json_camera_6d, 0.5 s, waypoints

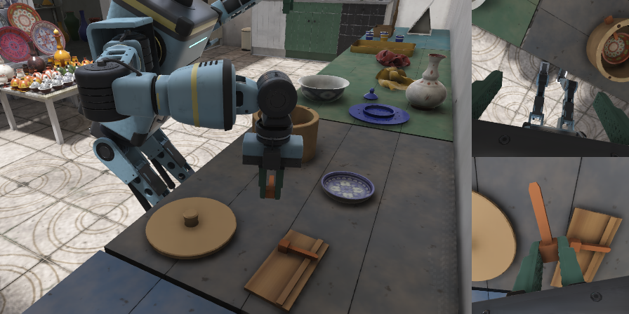R 71 72 704, 0 88 47, 99 6 -12, 19. L 173 -492 1130, 1 88 48, -24 46 -85, 110. Base. Camera 514, -1 -88 -48
{"right": {"position": [0.071, 0.072, 0.704], "rotation": [0.133, -0.466, 0.875, 0.991, 0.059, -0.119], "gripper": 0.019}, "left": {"position": [0.173, -0.492, 1.130], "rotation": [0.972, 0.103, -0.211, -0.235, 0.464, -0.854], "gripper": 0.110}, "base": [0.000, 0.000, 0.000]}

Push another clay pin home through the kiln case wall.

{"right": {"position": [0.100, -0.063, 0.853], "rotation": [-0.442, -0.424, 0.791, 0.897, -0.217, 0.385], "gripper": 0.000}, "left": {"position": [0.173, -0.492, 1.130], "rotation": [0.972, 0.103, -0.211, -0.235, 0.464, -0.854], "gripper": 0.110}, "base": [0.000, 0.000, 0.000]}
